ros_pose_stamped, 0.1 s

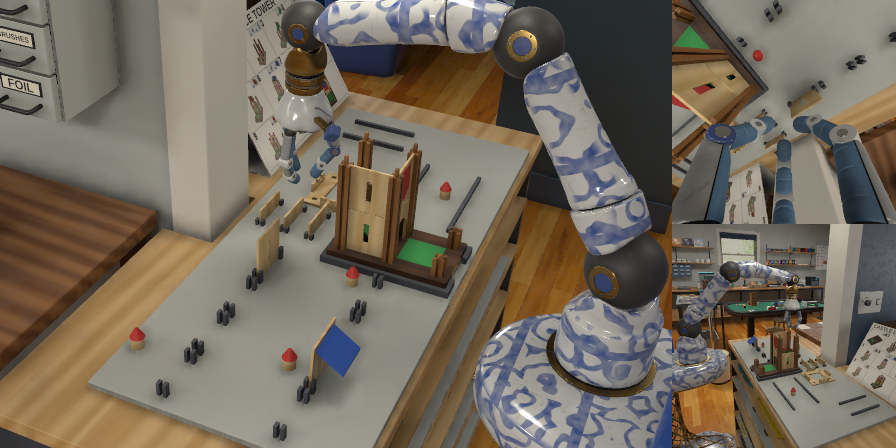R 586 -56 216, 1 -2 -100, 91 42 0, 25, tips 0 -21 146, 18 10 146, -18 10 147. Base. Camera 36 1105 991, 32 -76 -57, -91 -41 4
pose: {position: {x: 0.5864, y: -0.0564, z: 0.2157}, orientation: {x: 0.538, y: 0.843, z: -0.005, w: 0.012}}
gripper: {position: 0.0254}
thumb: {thumb_x: 0.0000, thumb_y: -0.0209, thumb_z: 0.1464}
index: {index_x: 0.0177, index_y: 0.0105, index_z: 0.1462}
middle: {middle_x: -0.0178, middle_y: 0.0105, middle_z: 0.1466}
base: {forward: 0.0000, left: 0.0000, turn_left: 0.000}

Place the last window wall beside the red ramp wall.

pose: {position: {x: 0.6151, y: -0.0398, z: 0.1744}, orientation: {x: 0.375, y: 0.927, z: -0.002, w: 0.008}}
gripper: {position: 0.0256}
thumb: {thumb_x: 0.0000, thumb_y: -0.0205, thumb_z: 0.1461}
index: {index_x: 0.0176, index_y: 0.0099, index_z: 0.1463}
middle: {middle_x: -0.0178, middle_y: 0.0106, middle_z: 0.1466}
base: {forward: 0.0000, left: -0.0001, turn_left: 0.000}
